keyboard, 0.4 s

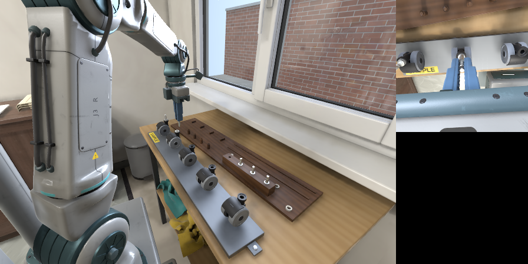R -79 268 627, 0 100 0, 49 0 -87, 7. Camera 407, -1 47 88, 100 3 0

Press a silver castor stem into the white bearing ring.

> a3 f2 s1 x7
